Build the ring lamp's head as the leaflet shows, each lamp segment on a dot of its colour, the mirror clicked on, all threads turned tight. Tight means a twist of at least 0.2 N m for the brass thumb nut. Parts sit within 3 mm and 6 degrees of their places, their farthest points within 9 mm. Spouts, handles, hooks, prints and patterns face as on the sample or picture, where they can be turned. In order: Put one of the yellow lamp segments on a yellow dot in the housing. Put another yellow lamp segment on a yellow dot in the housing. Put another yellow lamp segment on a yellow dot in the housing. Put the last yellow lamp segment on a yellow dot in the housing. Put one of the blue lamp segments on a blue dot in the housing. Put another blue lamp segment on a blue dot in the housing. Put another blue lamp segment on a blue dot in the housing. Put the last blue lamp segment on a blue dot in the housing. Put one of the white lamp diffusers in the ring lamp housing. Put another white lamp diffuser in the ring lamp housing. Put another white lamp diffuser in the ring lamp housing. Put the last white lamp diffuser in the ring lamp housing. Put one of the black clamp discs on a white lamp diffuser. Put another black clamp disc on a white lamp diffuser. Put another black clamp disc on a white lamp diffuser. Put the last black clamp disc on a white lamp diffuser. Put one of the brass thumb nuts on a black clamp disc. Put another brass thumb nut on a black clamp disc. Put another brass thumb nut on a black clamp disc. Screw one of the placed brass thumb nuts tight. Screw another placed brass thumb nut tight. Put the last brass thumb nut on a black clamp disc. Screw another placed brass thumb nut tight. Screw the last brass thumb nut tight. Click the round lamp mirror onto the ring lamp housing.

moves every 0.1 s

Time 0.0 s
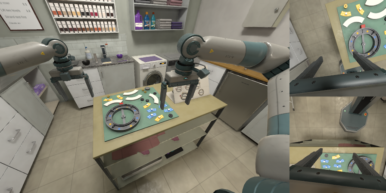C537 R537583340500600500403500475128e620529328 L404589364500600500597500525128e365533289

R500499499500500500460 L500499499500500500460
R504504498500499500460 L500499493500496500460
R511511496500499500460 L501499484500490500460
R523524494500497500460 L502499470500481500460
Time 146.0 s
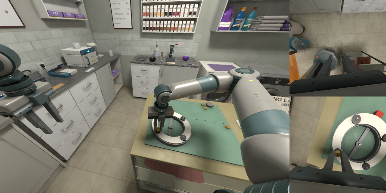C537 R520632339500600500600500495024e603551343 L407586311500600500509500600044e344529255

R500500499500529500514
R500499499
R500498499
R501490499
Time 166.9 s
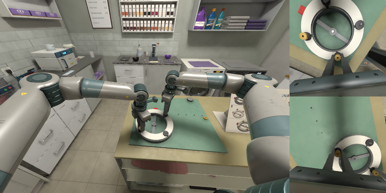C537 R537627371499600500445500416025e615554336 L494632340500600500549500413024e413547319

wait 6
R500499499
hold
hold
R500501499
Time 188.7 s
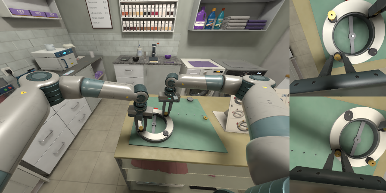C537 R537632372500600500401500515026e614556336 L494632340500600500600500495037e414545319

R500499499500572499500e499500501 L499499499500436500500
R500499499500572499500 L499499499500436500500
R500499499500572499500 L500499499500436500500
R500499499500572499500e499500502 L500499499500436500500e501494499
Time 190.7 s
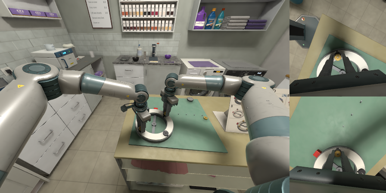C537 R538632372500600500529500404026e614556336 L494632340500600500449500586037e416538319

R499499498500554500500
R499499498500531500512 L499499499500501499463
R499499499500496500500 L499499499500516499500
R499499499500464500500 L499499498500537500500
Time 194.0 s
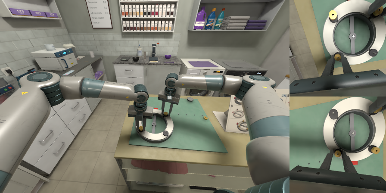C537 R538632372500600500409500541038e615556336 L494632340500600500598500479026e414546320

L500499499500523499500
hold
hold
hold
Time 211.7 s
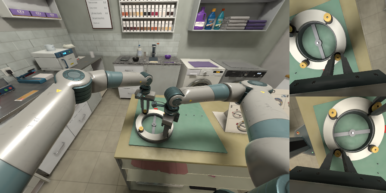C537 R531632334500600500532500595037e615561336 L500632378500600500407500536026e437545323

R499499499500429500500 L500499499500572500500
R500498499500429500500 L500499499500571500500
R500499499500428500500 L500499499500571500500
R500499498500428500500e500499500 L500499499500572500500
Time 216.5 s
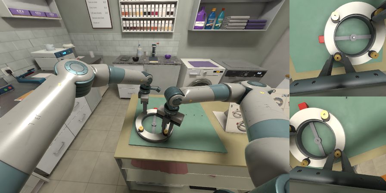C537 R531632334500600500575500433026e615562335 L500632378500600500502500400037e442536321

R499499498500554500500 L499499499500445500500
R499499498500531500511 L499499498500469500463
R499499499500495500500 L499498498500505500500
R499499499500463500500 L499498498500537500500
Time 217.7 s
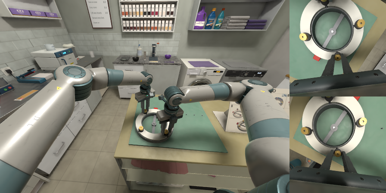C537 R531631334500600500591500542037e615561336 L500632378500600500409500458025e439542322

R499499499500428501500 L499498499500571500500
R499499499500429500500 L499498499500571500500
R500499498500429500500e500499500 L499498499500571500500
R499499498500429500500 L500498499500572500500
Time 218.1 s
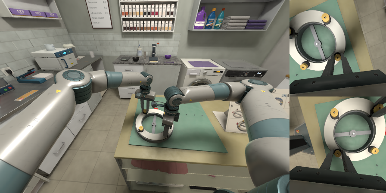C537 R531632334500600500528500596037e615560336 L500632378500600500408500540025e437546323

R499499499500428500500e502496500 L500498499500572500500
R499499499500428500500 L500498499500572500500
R500499499500428500500 L500498499500571500500
R500499499500429500500e499498500 L500498498500571500500
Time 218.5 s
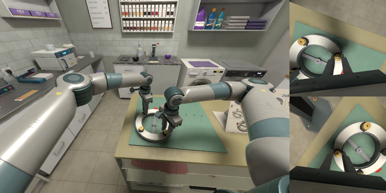C537 R531632334500600500446500584037e615560336 L500632378500600500470500595025e436549323

R500499498500429500500 L500498498500572500500
R499499498500429500500 L500498498500572500500
R499499498500428500500e500497501 L500498498500572500500
R499499499500428500500 L500498498500571500500e502504500
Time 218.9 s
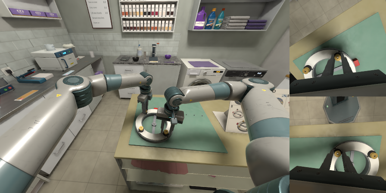C537 R531632334500600500401500515037e615559335 L500632378500600500552500585025e436551323

R499498499500428500500 L500498498500572500500
R499498499500429500500 L500498498500572500500
R500499498500429500500 L499498498500572500500
R500499498500429500500e501500500 L499498498500571500500
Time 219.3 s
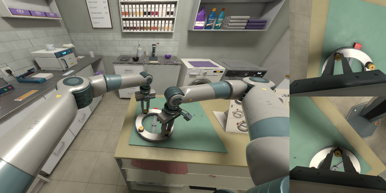C537 R531631334500600500424500435037e615558335 L500632378500600500599500516025e435552323

R500499499500428500500 L499498498500571501500
R499499499501439500500 L499498498500561501500
R499499499501461500500 L499498498500539500500
hold
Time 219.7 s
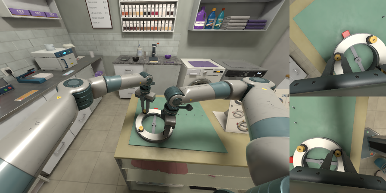C537 R531632334500600500486500401037e615558335 L500632378500600500585500447025e435554323

hold
hold
hold
R499499498500524500463e500499501 L499498498500476500512
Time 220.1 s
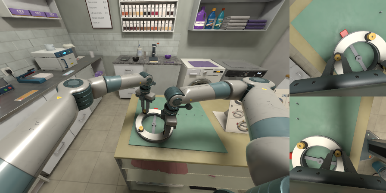C537 R531632334500600500490500400037e615558335 L500632378500600500582500443025e435554323

R499499498500548500500 L499498498500452500500
R499499498500565500500 L499498498500435500500
R499499499500570500500e500500501 L500499498500430500500
R499498498500571500500 L499499498500429500500
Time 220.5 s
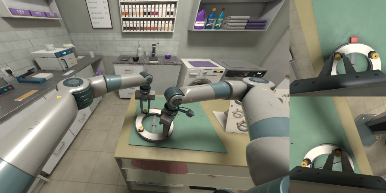C537 R531632334500600500432500426026e615558336 L500632378500600500600500504037e435553323

R499498498500572500500 L499499498500429500500
R499498498500572500500 L499499499500429500500
R499498498500572500500e501503500 L499499499500428500500e506495500
R499498498500571500500 L499499498500428500500
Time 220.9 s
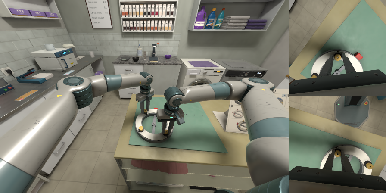C537 R531632334500600500400500503026e615559335 L500632378500600500563500578037e436551323

R499498498500571500500 L499498498501428500500
R499498498500571500500e500502500 L500498498501429500500
R499498498500572500500 L500498498501429500500
R499498499500572500500 L499499498500429499500
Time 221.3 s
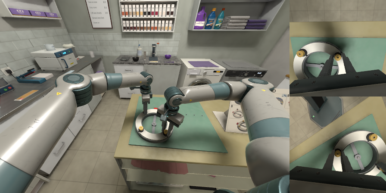C537 R531632334500600500436500577026e615559336 L500632378499600500482500598037e436548323

R499498499500572500500e500502500 L499499499500428499500
R499498499500572500500 L499499499500428500500e506494499
R499498499500572500500 L499499499500428500500
R499498499500571500500 L500498498500429500500
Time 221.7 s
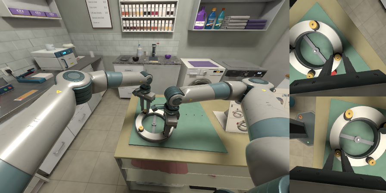C537 R531632334500600500516500599026e615559336 L500632378500600500414500551037e437546323

R499498499500571500500 L499499498501429500500
R499498499500571500500 L499499499501429500500
R499498499500572500500e502502499 L499498499500428500500
R499498499500572500500 L499499498500428500500
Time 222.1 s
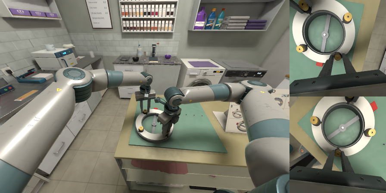C537 R531632334500600500585500553026e615562335 L500633378500600500405500469037e438543322

R499498499500572500500 L499499498500428500500
R499498499500572500500e500501500 L500499498500429500500
R499498499500572500500 L499498499500429500500e511492498
R499499499500571500500 L499498499500429500500
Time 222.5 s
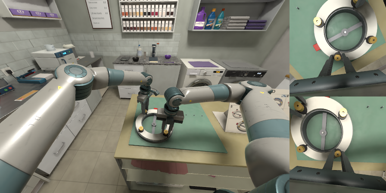C537 R531632334500600500595500470026e615562335 L500632378500600500461500408037e440539322

R499499499500571500500 L499498499500429500500
R499499499500571500500 L499499499500429500500
R499499499500555500500 L499499499500445500500
R499499499500531500511e500499500 L499499499500469500463
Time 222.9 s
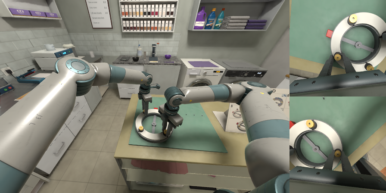C537 R531632334500600500545500410026e615563335 L500632378500600500540500408037e443535321

R499499499500495500500 L500499498500505500500
R500499498500463499500 L499499498500537500500
R500499498500441500500 L499499498500559500500
R500498498500432500500e499496500 L499499498500568500500
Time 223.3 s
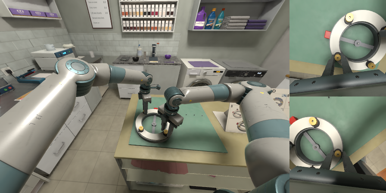C537 R531632334500600500567500425037e615563335 L500632378500600500515500401024e442536321

R499498499500429500500 L499499498500571500500
R499498499500429500500 L499499498500572500500
R499499498500429500500 L499499498500572500500
R500499498500429500500e499497500 L499499498500572500500
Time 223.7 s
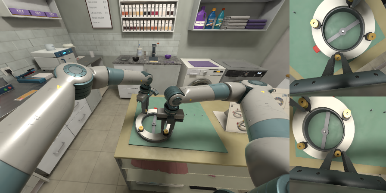C537 R531631334500600500600500500037e615561335 L500632378500600500435500424024e440540322

R500499498500428500500 L499499498500571500500
R499499499500428500500 L499499498500571500500
R499499499500428500500 L499499498500571500500
R499499499500429500500e501499500 L499499498500572500500
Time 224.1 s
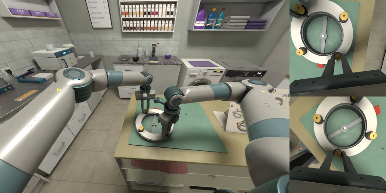C537 R531632334500600500565500576037e615561336 L500632378500600500400500499024e438544322

R499499499500429500500 L499499498500572500500
R499499498500429500500e502495500 L499499498500572500500
R499499498500428500500 L499499498500571500500
R499499498500428500500 L499499498500571500500
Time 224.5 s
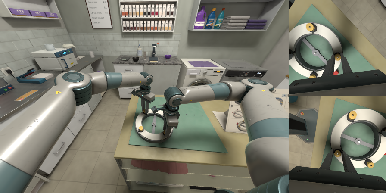C537 R531632334500600500486500599037e615560336 L500632378500600500433500575024e436547323

R500499499500428500500 L499499498500571500500
R500499499500429500500e500497500 L499499498500572500500
R500499499500429500500 L499499498500572500500e503506501
R499498499500429500500 L499499498500572500500
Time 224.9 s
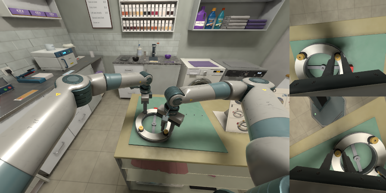C537 R531631334500600500416500555037e615558335 L500631378500600500512500599024e436549323

R499498499500428500500 L499499498500571500500
R499499498500428500500 L499499498500571500500
R499499498500428500500 L499499498500572500500
R499499498500429500500e499497501 L499499498500572500500
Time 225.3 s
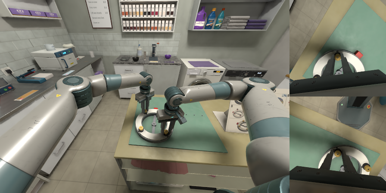C537 R531632334500600500404500472037e615558335 L500632378500600500583500556024e435551323

R499499499500429500500 L499499498500572500500
R499499499500429500500 L499499498500571500500
R500499499500428500500 L499499498500571500500
R500499499501439500500e499499501 L499499498500561500500
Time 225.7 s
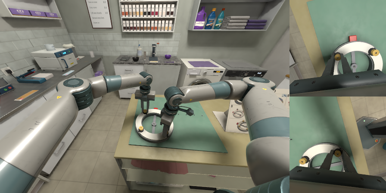C537 R531632334500600499457499410037e615558335 L500632378500600500597500474024e435553323

R500499499501461500500 L499499498500539500500
hold
hold
hold
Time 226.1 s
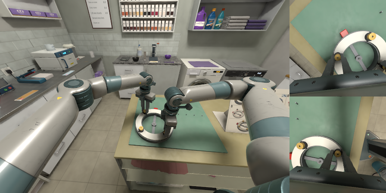C537 R531632334500600500490500400037e615557335 L500632378500600500582500443024e435554323

hold
R499499498500524500463 L499499498500479500513
R499499498500548500500 L499499498500457500500
R499499499500565500500e499501501 L499499499501442500500
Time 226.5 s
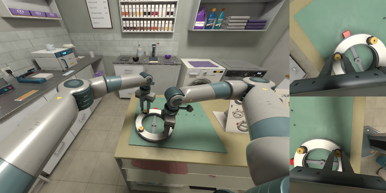C537 R531632334500600500468500405025e615558335 L500632378500600500592500461037e435554323

R499499499500570499500 L500498499501437500500
R499499499500571500500 L500498499500436500500
R499499499500572500500 L500498499500436500500e505494499
R499499499500572500500e500502500 L499499499500436500500
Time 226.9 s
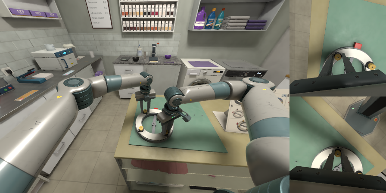C537 R531632334500600500408500461025e615558336 L500632378500600500594500535037e436552323

R499499499500571500500 L499499499500436500500
R499499499500571500500 L499499498500436499500
R499499499500571500500e499502500 L499499499501436500500
R499499499500572500500 L499499499501436500500
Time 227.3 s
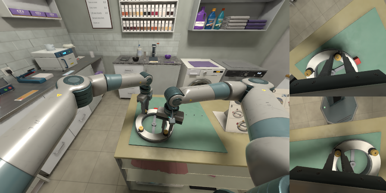C537 R531632334500600500410500543025e615559336 L500632378500600500543500590037e436550323

R499499499500572500500 L500498498500436500500
R499499499500572500500e499503500 L500499498500436499500
R499499499500572500500 L499499498500436499500
R499499499500572500500 L499499499500436500500
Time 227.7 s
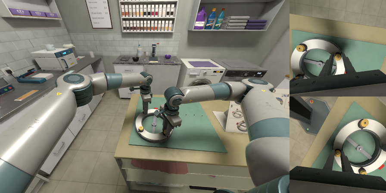C537 R531632334500600500474500597025e615560336 L500632378500600500469500595037e436548323

R499499499500571500500e499501500 L499499499500436500500
R500499499500571500500 L500499499500443500500
R500499499500571500500 L499499498501462500500
R500499499500572500500
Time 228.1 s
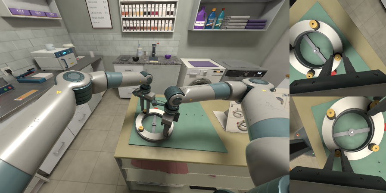C537 R531631334500600500555500583024e615560336 L500631378500600500416500555037e437546323

R500499498500572500500e501503499 L499499499500494500500
R499499498500572500500 L500499499
R499499498500572499500
R499499498500571500500e500502500
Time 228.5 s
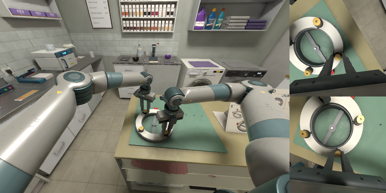C537 R531632334500600500599500513024e615562335 L500632378500600500414500550037e437547323

R499499498500571500500
R499499498500571500500
R499499498500572500500e500503500
R499499498500571500500
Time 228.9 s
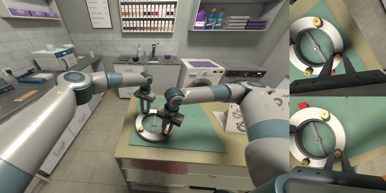C537 R531632334500600500575500434024e615563335 L500633378500600500414500551037e437547323

R499499498500555500500
R499499499500531500513 L499498498501501500463
R499499499500496500500 L499498498501516500500
R499499499500464500500e500498500 L499499498500537500500
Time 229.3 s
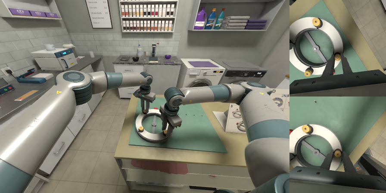C537 R531632334500600500539500408037e615563335 L500632378500600500416500554024e437547323

R499499499500443500500 L499499498500555500500
R500499499500433500500 L499499498500563500500
R500498498500431500500e499496500 L499499498500566500500
R500498498500430500500 L499499498500566500500
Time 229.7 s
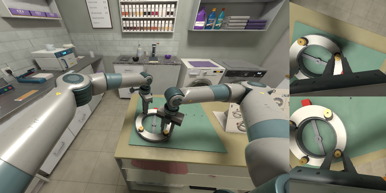C537 R531632334500600500590500457037e615562335 L500632378500600500470500595024e436549323

R499498498500430500500 L499499498500566500500
R499499499500430500500 L499499498500566500500
R499499499500430500500e501499500 L499499498500566500500
R499499499500430500500 L499499498500567501500
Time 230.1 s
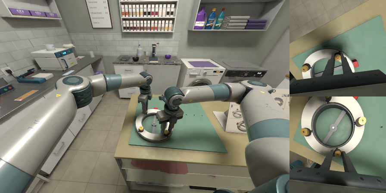C537 R531632334500600500592500538037e615562335 L500632378500600500546500589024e435551323

R499499498500430500500e499496501 L499499498500561501500
R499499498500430500500 L500499498500542500500e504502500
R499499499500430500500
R499498499500430500500
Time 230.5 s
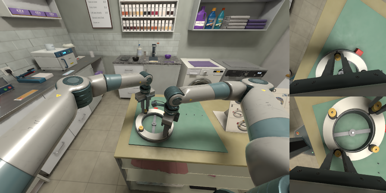C537 R531631334500600500533500594037e615559336 L500632378500600500585500553026e435551323

R500500499500431500500 L499498498500503500500
R500499499500431500500e502500499
R500499499500430500500 Le503505501
R499499498500430500500e501497500
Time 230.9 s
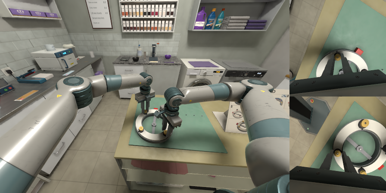C537 R531633334500600500453500588037e615561335 L500633378500600500585500552025e435552323

R499500498500430500500
R499498499500430500500
R499499499500431500500e499496501
R499499499500447500500
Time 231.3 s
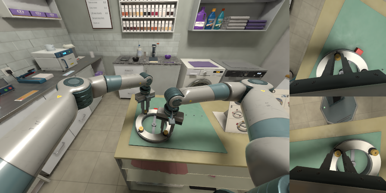C537 R531633334500600500403500524037e615559336 L500633378500600500585500552025e435552323

R499499499500469500500
hold
hold
hold
